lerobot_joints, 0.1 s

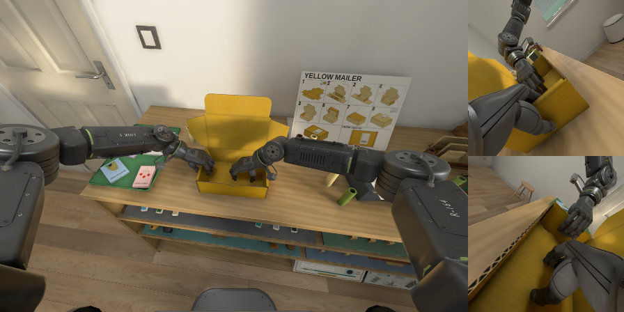R joints 72 33 -97 86 97 -39 -35, 510 -35 14, 0 1 -100, 19 98 1, 50, tips 13 8 104, 17 69 105, 4 72 104, -10 74 102, -23 75 91. L joints 88 36 -121 76 -25 44 86, 525 116 37, -1 -16 -99, 6 99 -16, 16, tips 10 -28 106, 18 -56 106, 3 -57 107, -11 -63 102, -23 -79 90. Torso joints 764. Base. Head 0 49. Camera 131 1 582, 66 0 -75, 0 -100 0
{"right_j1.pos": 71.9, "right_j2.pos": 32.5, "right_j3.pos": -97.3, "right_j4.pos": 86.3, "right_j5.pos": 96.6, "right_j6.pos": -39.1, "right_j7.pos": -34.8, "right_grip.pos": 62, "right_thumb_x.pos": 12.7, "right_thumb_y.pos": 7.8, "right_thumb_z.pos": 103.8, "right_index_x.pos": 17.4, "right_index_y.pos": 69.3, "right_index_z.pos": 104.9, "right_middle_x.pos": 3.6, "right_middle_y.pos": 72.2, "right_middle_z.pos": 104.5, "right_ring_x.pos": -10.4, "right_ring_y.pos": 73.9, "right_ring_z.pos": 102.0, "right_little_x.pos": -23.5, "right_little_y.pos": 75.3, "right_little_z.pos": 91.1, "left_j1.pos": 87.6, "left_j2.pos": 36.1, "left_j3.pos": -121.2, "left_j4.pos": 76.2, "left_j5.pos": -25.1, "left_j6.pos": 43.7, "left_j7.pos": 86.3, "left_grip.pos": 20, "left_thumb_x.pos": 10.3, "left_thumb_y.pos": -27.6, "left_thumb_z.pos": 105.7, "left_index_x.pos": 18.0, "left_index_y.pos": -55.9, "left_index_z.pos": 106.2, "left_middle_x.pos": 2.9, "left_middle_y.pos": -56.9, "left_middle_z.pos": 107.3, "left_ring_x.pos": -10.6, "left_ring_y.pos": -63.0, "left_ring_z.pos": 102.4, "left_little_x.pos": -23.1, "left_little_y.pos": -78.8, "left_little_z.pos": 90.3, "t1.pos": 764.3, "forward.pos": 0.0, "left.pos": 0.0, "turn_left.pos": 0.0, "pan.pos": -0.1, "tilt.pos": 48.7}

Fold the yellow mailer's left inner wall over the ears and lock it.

{"right_j1.pos": 71.1, "right_j2.pos": 32.1, "right_j3.pos": -97.6, "right_j4.pos": 85.3, "right_j5.pos": 96.5, "right_j6.pos": -38.8, "right_j7.pos": -35.5, "right_grip.pos": 66, "right_thumb_x.pos": 12.2, "right_thumb_y.pos": 6.7, "right_thumb_z.pos": 104.1, "right_index_x.pos": 17.5, "right_index_y.pos": 71.5, "right_index_z.pos": 105.3, "right_middle_x.pos": 3.5, "right_middle_y.pos": 72.9, "right_middle_z.pos": 104.8, "right_ring_x.pos": -10.4, "right_ring_y.pos": 73.7, "right_ring_z.pos": 102.0, "right_little_x.pos": -23.5, "right_little_y.pos": 76.0, "right_little_z.pos": 91.3, "left_j1.pos": 87.9, "left_j2.pos": 36.0, "left_j3.pos": -121.2, "left_j4.pos": 76.2, "left_j5.pos": -25.1, "left_j6.pos": 43.9, "left_j7.pos": 86.5, "left_grip.pos": 1, "left_thumb_x.pos": 13.3, "left_thumb_y.pos": -44.6, "left_thumb_z.pos": 99.2, "left_index_x.pos": 17.3, "left_index_y.pos": -39.1, "left_index_z.pos": 100.6, "left_middle_x.pos": 3.6, "left_middle_y.pos": -45.9, "left_middle_z.pos": 104.9, "left_ring_x.pos": -10.6, "left_ring_y.pos": -63.4, "left_ring_z.pos": 102.3, "left_little_x.pos": -23.4, "left_little_y.pos": -79.3, "left_little_z.pos": 89.9, "t1.pos": 763.8, "forward.pos": 0.0, "left.pos": 0.0, "turn_left.pos": 0.0, "pan.pos": -0.2, "tilt.pos": 48.6}
